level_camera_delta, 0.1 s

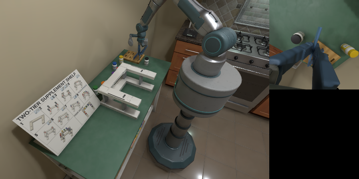R 79 727 1159, 0 100 1, -100 0 8, 4. Base. Camera 844, 3 72 69, 100 -4 0

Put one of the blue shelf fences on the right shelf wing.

R497482462499480500496 B500500500
